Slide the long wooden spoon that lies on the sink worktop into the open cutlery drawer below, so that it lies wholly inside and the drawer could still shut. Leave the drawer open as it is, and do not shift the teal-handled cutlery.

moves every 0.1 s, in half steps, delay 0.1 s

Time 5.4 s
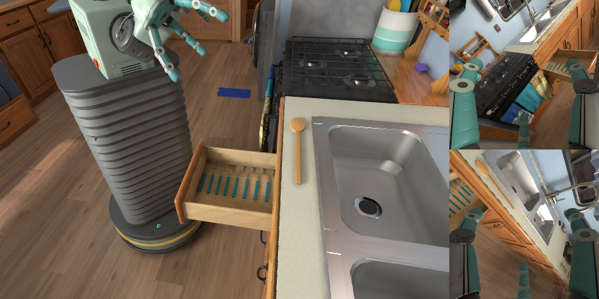C542 R485546380572564473503459409142t500418647i571541647m429541647e497496436 L474567558566531432428502431142t500582647i571459647m429459647e398606610

R498498498 L498498498
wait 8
Rt500501500i499500500m501500500
R500504498498496502500t500509500i492496500m508496500
R504510497495490507500t500512500i490494500m510494500
R509518494492482512500t500511500i491494500m509494500
R513526494489476516500t500508499i491495499m509495499
R519534491485466521500t500506500i491495500m509495500
R524542488480460526500t500505500i491495500m509495500
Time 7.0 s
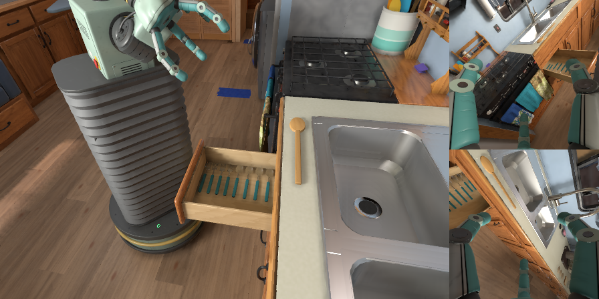C542 R486548380571566477512456411119t500432647i559534647m441534647e498497435 L474567558566531432428502431142t500582647i571459647m429459647e398606610

R528546485478454528500t500506500i490494500m510494500
R530548485476452528500t500507500i490494500m510494500
R530546487476452526500t500508500i490494500m510494500
R532546486476452524500t500508500i490494498m510494498
R534544488475450522500t500508500i490494494m510494494
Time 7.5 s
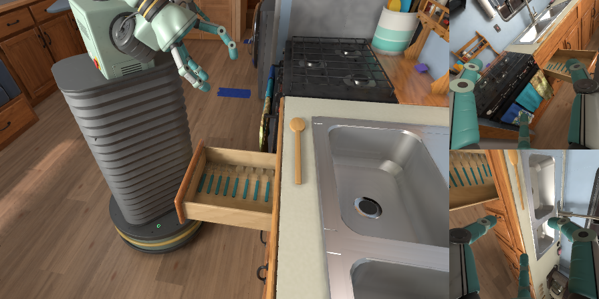C542 R492558378563577487547449428090t500442647i544525647m456525647e503503434 L474567558566531432428502431142t500582647i571459647m429459647e398606610

R536544488475450522500t500508500i490494490m510494490
R540544487473450521500t500508500i489494488m511494488
R543546489473450519500t500512494i490494491m510494491
R547546492472450517500t500512490i490494495m510494495
R550546493474450517500t500512488
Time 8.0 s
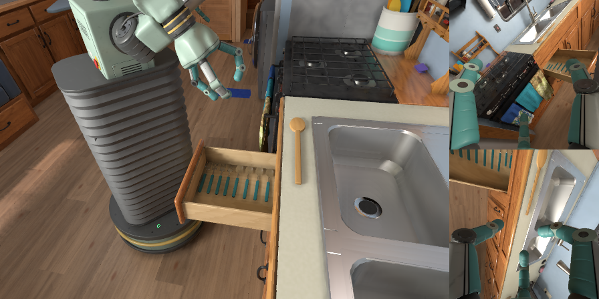C542 R500568375554584493576448460055t500456646i527516634m473516634e509511435 L474567558566531432428502431142t500582647i571459647m429459647e398606610

R554546497474448517500t500512491
R557546500474448515500t500509495i498499500m502499500
R562548504474448513500t500507498
R564550507473448511500t500505499
R567552515473448509500t500497502i499500500m501500500
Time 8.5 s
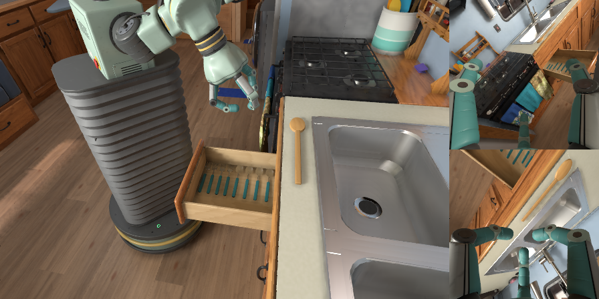C542 R512579375546589495589454500033t500473633i521512632m479512632e515521439 L474567558566531432428502431142t500582647i571459647m429459647e398606610

R570554520473448509500t500500499i493496497m507496497
R571556526473450509500t500503500i499500500m501500500
R570558531475454506500
R569560535476458504500t500503500
R565562537478460504500i502501501m498501501
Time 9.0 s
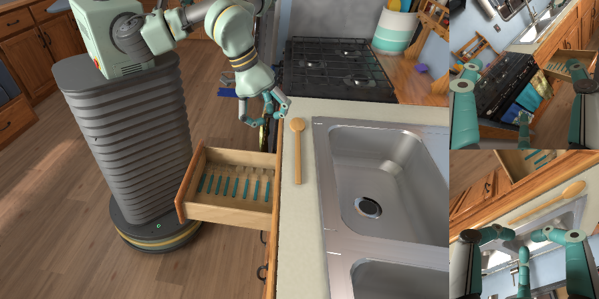C542 R526591379542591494584464540027t500476633i518511632m482511632e521534449 L474567558566531432428502431142t500582647i571459647m429459647e398606610

R562562540480462503500
R558564543482466503500
R554566545484470503500e500578561
R550568544486472502500e497582555
R544564541488476502500e494578550
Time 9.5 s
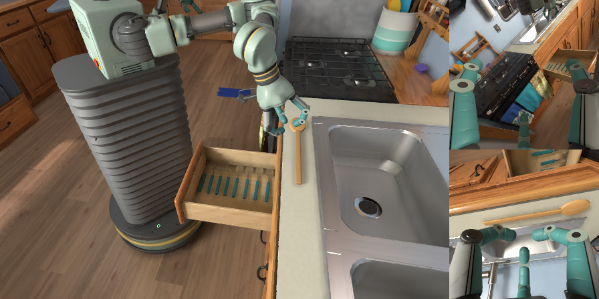C542 R540604387541591492571473565029t500477633i520512633m480512633e523551461 L474567558566531432428502431142t500582647i571459647m429459647e398606610

R534558535490480502500e495570541
R525550526494486501500e493560530
R517542517
R510532508498496500500
R505524503
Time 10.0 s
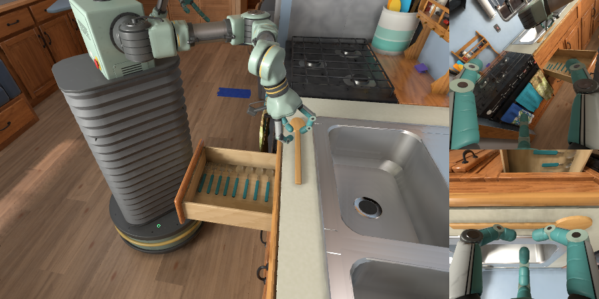C542 R547617394541591492562479576029t500477633i520512633m480512633e522564468 L474567558566531432428502431142t500582647i571459647m429459647e398606610

hold
hold
hold
hold
hold
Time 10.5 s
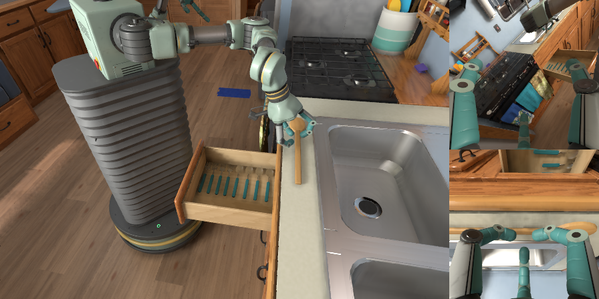C542 R548620395541591492561479576029t500477633i520512633m480512633e521568469 L474566558566531432428502431142t500582647i571459647m429459647e398606610

hold
R498496498
R496494499
hold
hold
hold
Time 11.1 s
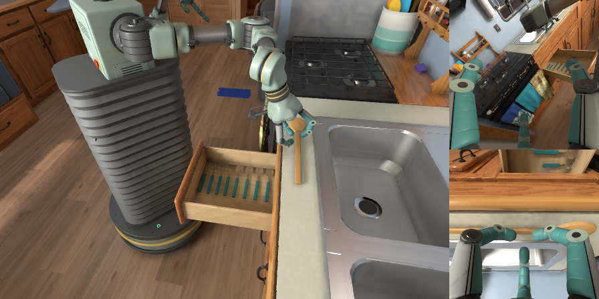C542 R548620395541591492561479576029t500477633i520512633m480512633e521567469 L474567558566531432428502431142t500582647i571459647m429459647e398606610

hold
Rm500500504
hold
Rm499500504
Rm497501504
Rm496502504
Rm496502504
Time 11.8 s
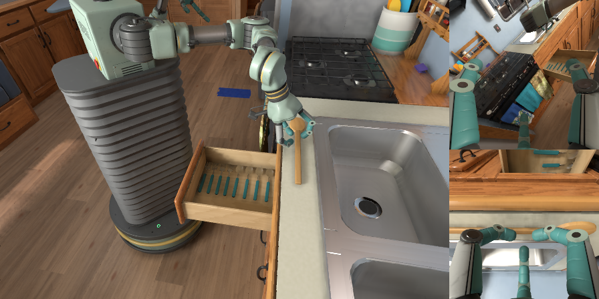C542 R548620395541591492561479576031t500477633i520512633m478513639e521567469 L474567558566531432428502431142t500582647i571459647m429459647e398606610

Rm496502504
Rm496502504
Rm496503504
Rm496503503
Rm497502502
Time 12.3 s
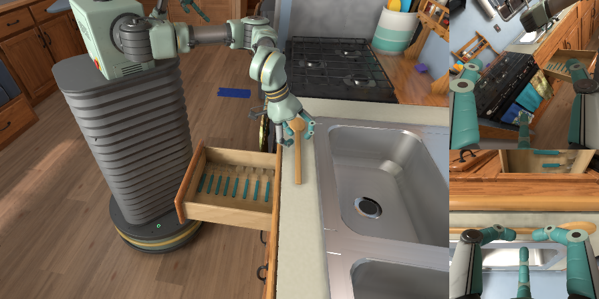C542 R548620395541591492561479576036t500477633i520512633m472516645e521567469 L474567558566531432428502431142t500582647i571459647m429459647e398606610

hold
hold
R500500500
R502502500
R502504500
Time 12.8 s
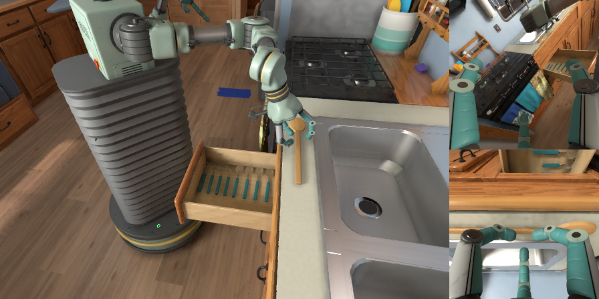C542 R548620395541591492561479576038t500477633i520512633m470518646e521567469 L474567558566531432428502431142t500582647i571459647m429459647e398606610

R504506497
R504506497
R504508497
R502508498
R500510500
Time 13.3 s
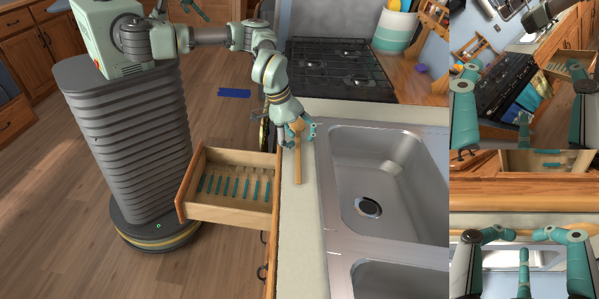C542 R549622394541591492561479576038t500477633i520512633m470518646e521569468 L474567558566531432428502431142t500582647i571459647m429459647e398606610

R498510500
R498512500
R498512500
R498512498
R498512500
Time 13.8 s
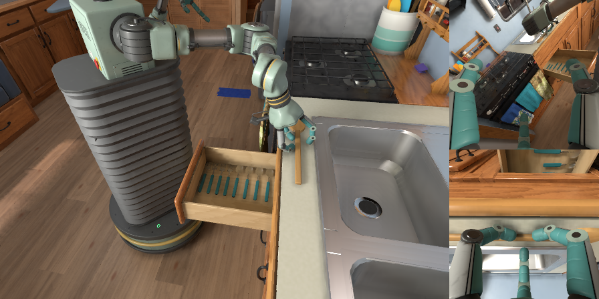C542 R549624394541591492561479576038t500477633i520512633m470518646e521572468 L474567558566531432428502431142t500582647i571459647m429459647e398606610

R498498500
R498496500
hold
hold
hold
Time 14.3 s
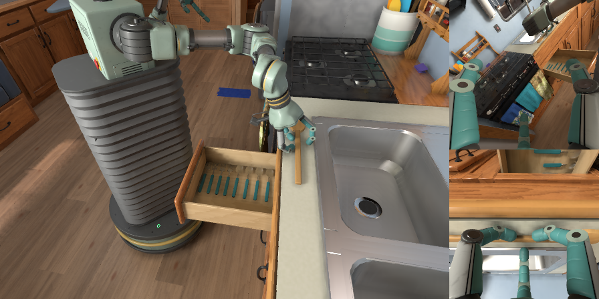C542 R549625395541591492561479576037t500478632i519512632m470518646e521572468 L474567558566531432428502431142t500582647i571459647m429459647e398606610

hold
R500498498
R506498497
R511498496
R513498496
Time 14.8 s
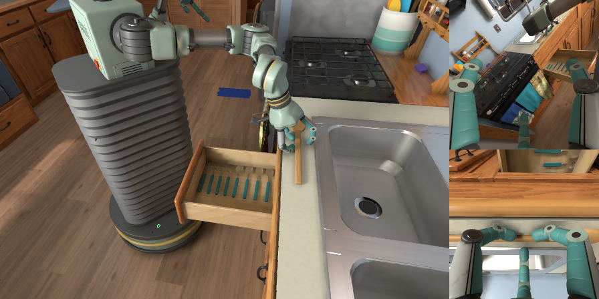C542 R550625394541591492561479576037t500478632i520512633m470518646e521573468 L474566558566531432428502431142t500582647i571459647m429459647e398606610

R513498496
R510498496
hold
hold
hold
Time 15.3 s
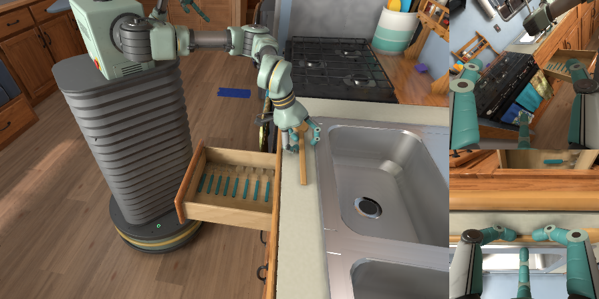C542 R552625394541591492561479576037t500478632i520511633m470518646e521573468 L474567558566531432428502431142t500582647i571459647m429459647e398606610

Rm509495500
Rm507496502
Rm509495501
Rm510494499
Rm512493497
Rm512493497
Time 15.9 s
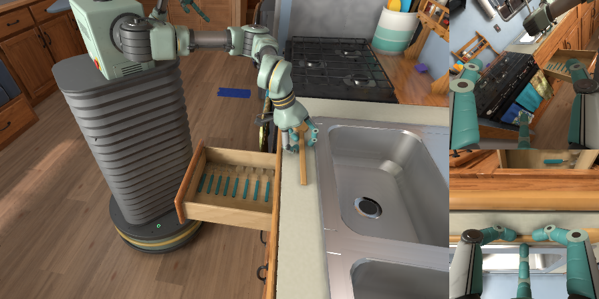C542 R552625394541591492561479576030t500478632i520512633m479512647e521573468 L474567558566531432428502431142t500582647i571459647m429459647e398606610

Rm511493496
Rm512493496
hold
hold
Ri499501500
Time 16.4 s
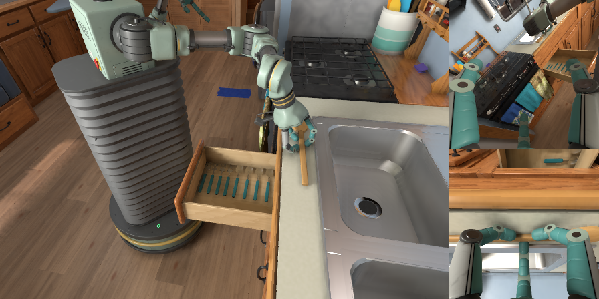C542 R552624394541591492561479576025t500477633i520511633m486508647e521573468 L474567558566531432428502431142t500582647i571459647m429459647e398606610

hold
hold
R496488501
R494472501500504502500
R484452503501510504500
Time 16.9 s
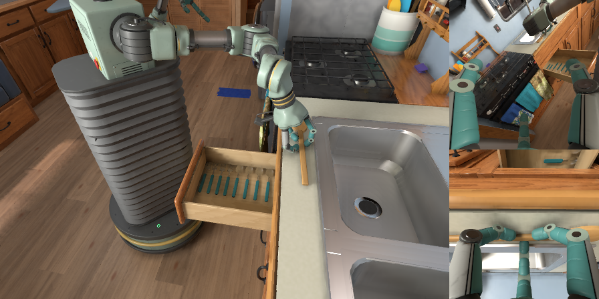C542 R552624394541591492561479576025t500477633i521510633m487508647e521573468 L474567558566531432428502431142t500582647i571459647m429459647e398606610

R470438505501516506500
R437438511504524510500
R405448514504530513500
R379468517507534515500
R369488518507536515500
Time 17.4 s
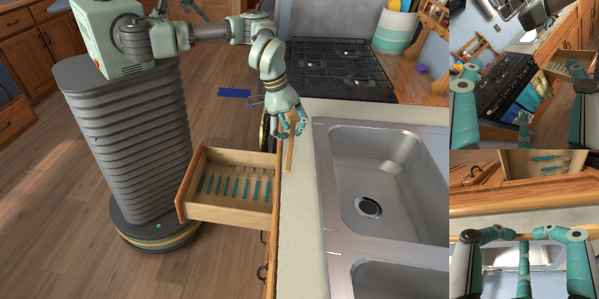C542 R542613395534593488573482566025t500477633i521510633m487508647e521564471 L474567558566531432428502431142t500582647i571459647m429459647e398606610

R368512521506538513500
R372534520506540513500
R381552518506542511500
R393562516505544507500
R411570511503546504500e488582512
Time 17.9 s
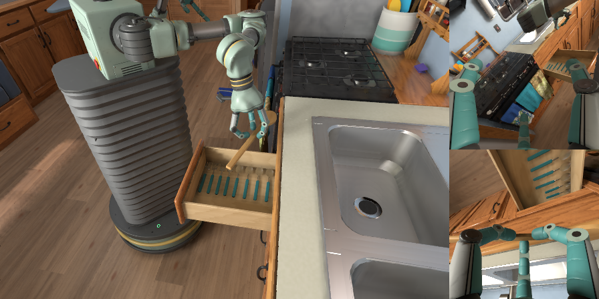C542 R516618399522596484589486543025t500477633i521510633m487508647e519564475 L474567558566531432428502431142t500582647i571459647m429459647e398606610

R426576507500546502500
R441580502500548500500
R451584500498548498500
R459584499498548498500
R464582500498546498500
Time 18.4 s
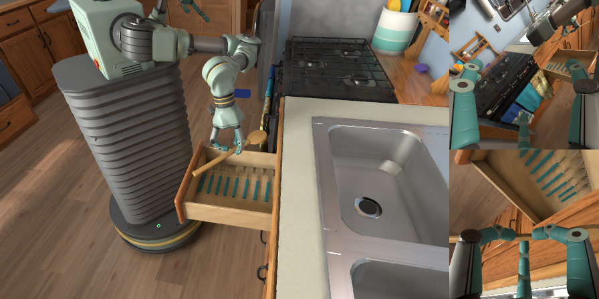C542 R502635400515596478599487510025t500477633i521510633m487508647e516584477 L474567558566531432428502431142t500582647i571459647m429459647e398606610

R469578499496546499500
R474572500496546499500e429602535
R478568500494546503500e427588535
R482562499493546505500e431572534
R484558499492546510500
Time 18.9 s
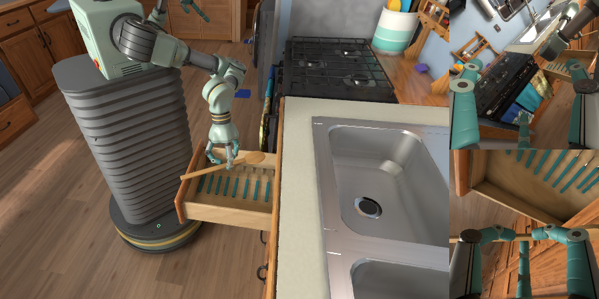C542 R496651400506596471597487478025t500477633i521510633m487508647e503608483 L474567558566531432428502431142t500582647i571459647m429459647e398606610

R486554500492546512500
R490550500493544515500
R492546499495542517500
R496540499495538517500
R495534497496534515500
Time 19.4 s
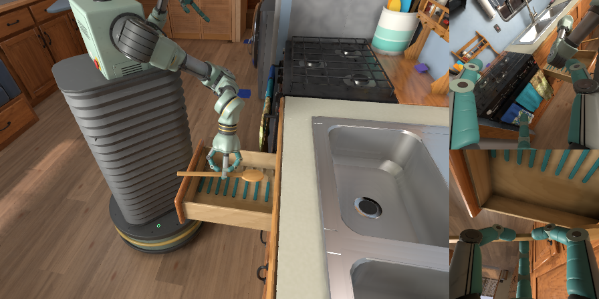C542 R493662400487594467586494450025t500477633i521510633m487508647e492618487 L474567558566531432428502431142t500582647i571459647m429459647e398606610

R498524498498526511500
R497516496499518508500
R498510498499510504500
R498504498
hold
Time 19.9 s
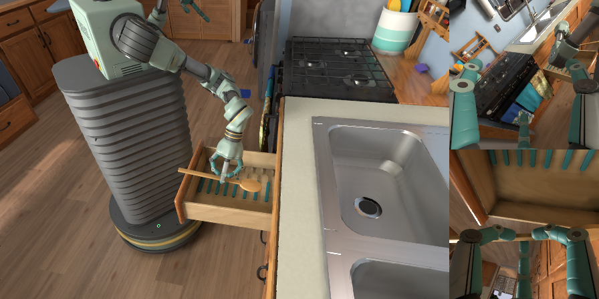C542 R493667400475592469578499437025t500477633i521510633m487508647e491620486 L474567558566531432428502431142t500582647i571459647m429459647e398606610

hold
hold
hold
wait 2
R500500500
hold
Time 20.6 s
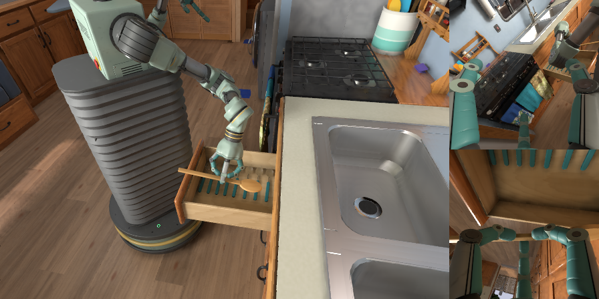C542 R493667400475592468578499437025t500477633i521510633m487508647e491620486 L474567558566531432428502431142t500582647i571459647m429459647e398606610

hold
R500498498
hold
hold
R504512497501502504500
R510528496501502508500
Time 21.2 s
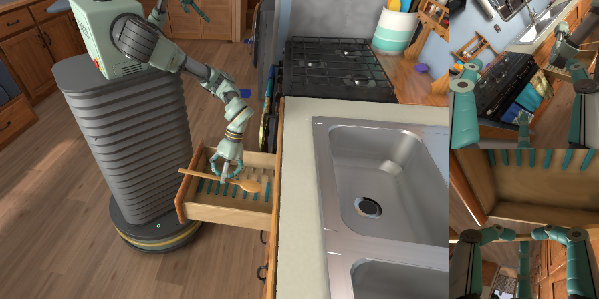C542 R493667400475592468578499437025t500477633i521510633m487508647e491620486 L474567558566531432428502431142t500582647i571459647m429459647e398606610

R519554495500502514500
R527572493499500516500
R535590492496500515500
R539600491495498509500e472546464
R541606491494498499500e463550464
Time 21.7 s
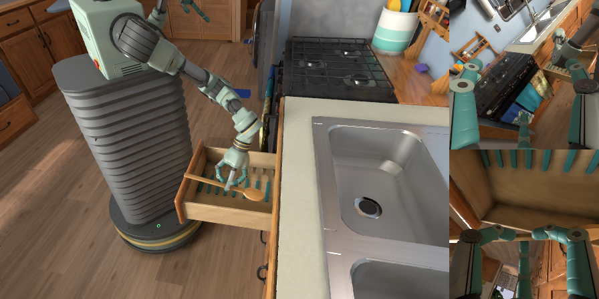C542 R497678399467589468577506436025t500477633i521510633m487508647e488625481 L474567558566531432428502431142t500582647i571459647m429459647e398606610

R541608493492498489500e457550465
R543606493490498479500e450552466
R543602493491498471500e448548468
R537586492492500467500
R529566493495500468500
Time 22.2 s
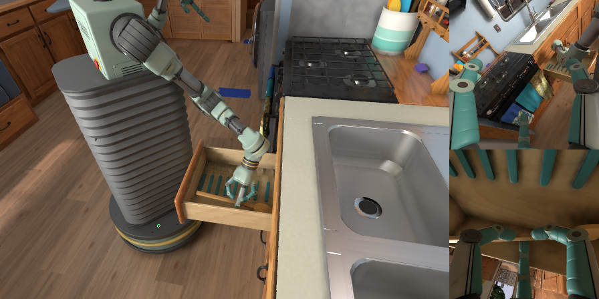C542 R506700397473589463578497437025t500477633i521510633m487508647e480636474 L474567558566531432428502431142t500582647i571459647m429459647e398606610

R521546494495500472500
R516532497496498478500
R510520498497498484500
R506512499498500490500
R502504500499500494500
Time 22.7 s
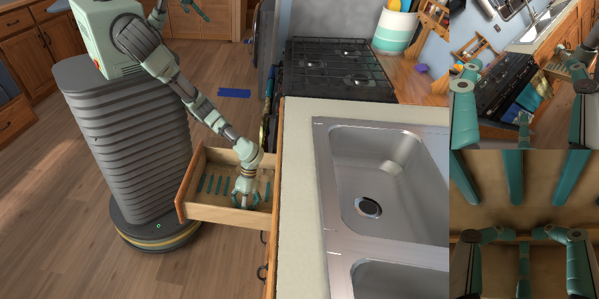C542 R511711396489591460576481438025t500477633i521510633m487508647e473641471 L474567558566531432428502431142t500582647i571459647m429459647e398606610

hold
hold
hold
R500500498e513492504
Re531480513
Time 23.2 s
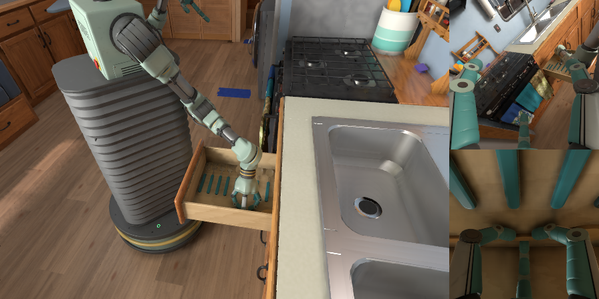C542 R512712396492591459575479438025t500477633i521510633m487508647e472641471 L474567558566531432428502431142t500582647i571459647m429459647e398606610

R500498498e548466522
Re559456524
Re563452522
Re564448515
Re565448511
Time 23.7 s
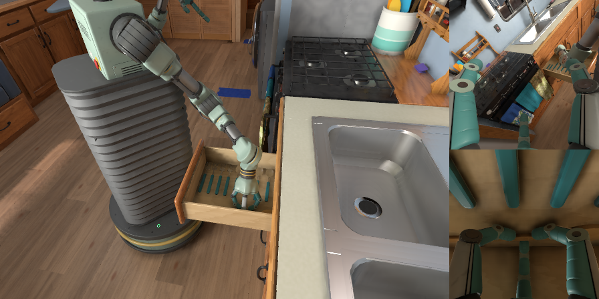C542 R512712396492591459575479438025t500477633i521510633m487508647e480635475 L474567558566531432428502431142t500582647i571459647m429459647e398606610

Rm508495496e564446505
Ri499501500m503498499
R498498502t500499500i501500500m499500500e529474501
Rt500498500i502501500m498501500
R498496502t500496500i503502500m497502499
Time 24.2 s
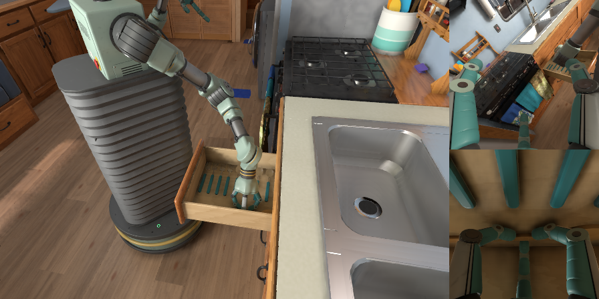C542 R512712396492591459575479438026t500476633i522510633m487508647e491626476 L474567558566531432428502431142t500582647i571459647m429459647e398606610

Rt500495500i504503500m496502499
Rt500494500i505504500m493504494
R500496500t500499500i502503500m491505491
R500494500t500503500i498501500m493504490
R500490502i496499500m496502493
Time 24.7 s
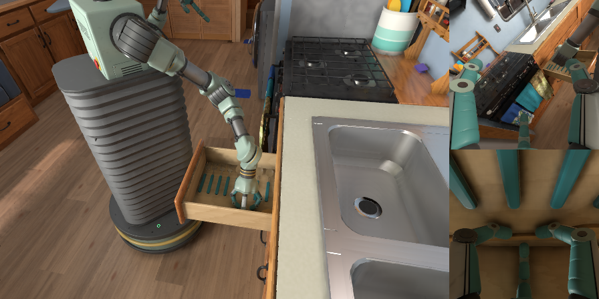C542 R512712396491591459575479438039t500470633i527514633m481511641e491625477 L474567558566531432428502431142t500582647i571459647m429459647e398606610

R499484504m499501496
R497468509m500500498
R496452511m500500498
R489428516
R480408524
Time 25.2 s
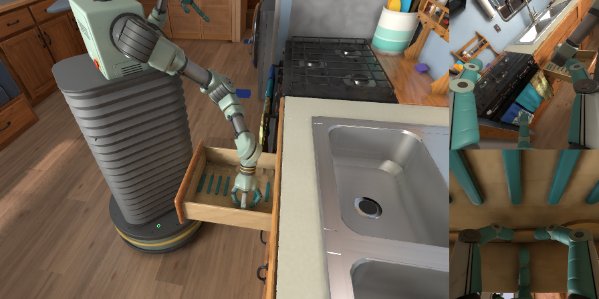C542 R512707398492591459575479438036t500474633i523513633m477513634e492623479 L474567558566531432428502431142t500582647i571459647m429459647e398606610

R471390531
R462378539e520418570
R453376543e516410572
R445378548
R444392542
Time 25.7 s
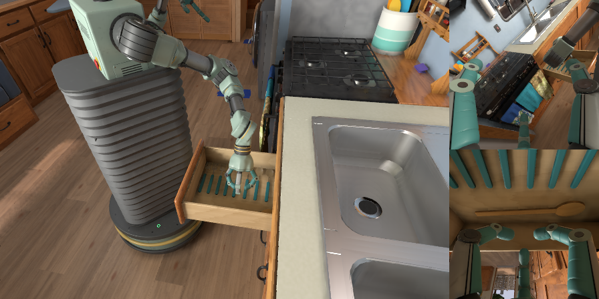C542 R506686404492591459575479438036t500474633i523513633m477513633e495610492 L474567558566531432428502431142t500582647i571459647m429459647e398606610

R450410537
R462436525
R474456517
R485476507
hold
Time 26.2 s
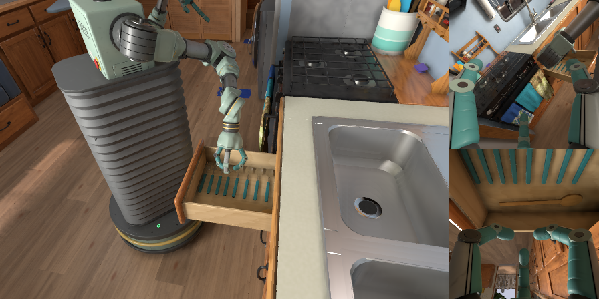C542 R497669411492591459575479438036t500474633i523513633m477513633e493599502 L474567558566531432428502431142t500582647i571459647m429459647e398606610

R496496499
hold
hold
hold
hold
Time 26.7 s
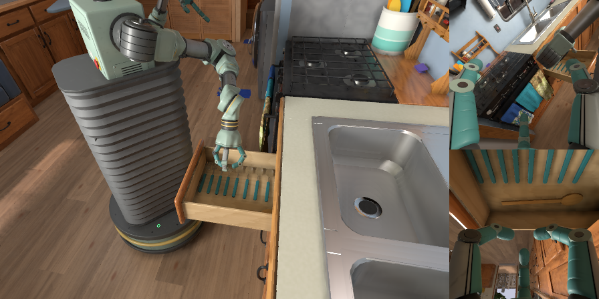C542 R496667412492591459575479438036t500474633i523513633m477513633e493598503 L474567558566531432428502431142t500582647i571459647m429459647e398606610

hold
hold
hold
hold
hold
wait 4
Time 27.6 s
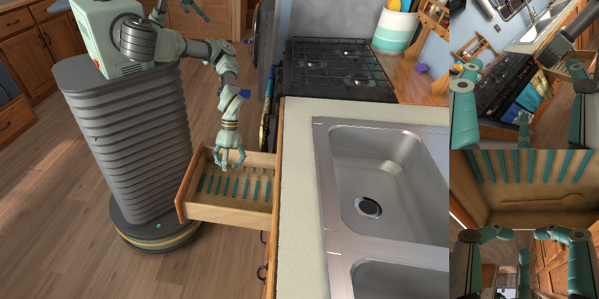C542 R496667412492591459575479438036t500474633i523513633m477513633e493598503 L474567558566531432428502431142t500582647i571459647m429459647e398606610

hold
hold
hold
hold
hold
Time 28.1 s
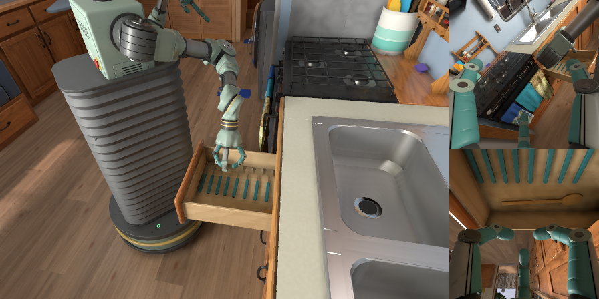C542 R496667412492591459575479438036t500474633i523513633m477513633e493598503 L474567558566531432428502431142t500582647i571459647m429459647e398606610

done
